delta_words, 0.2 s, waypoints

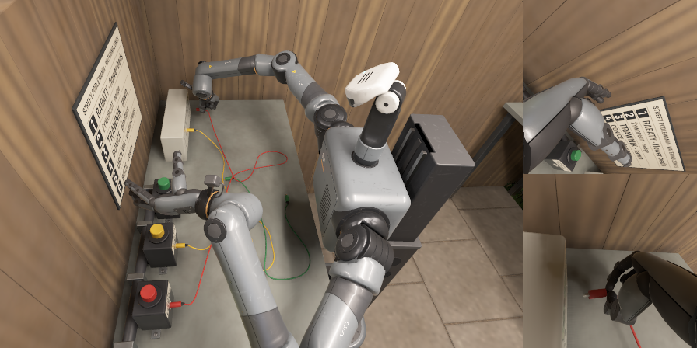R -206 887 1199, -26 96 4, 47 10 88, 0, tips 16 38 107, 24 52 108, 6 45 63, -13 42 57. L -200 516 469, -53 -8 84, 79 -39 47, 96, tips 17 13 122, 29 -106 123, 6 -107 125, -18 -107 121. Base. Camera 931, 5 73 68, 100 -6 0

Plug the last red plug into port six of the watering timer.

R left 15 down 1 away 3 tipright 1t503510495i499491495m500500500r500499500 L right 1 tipaway 0 B500500500
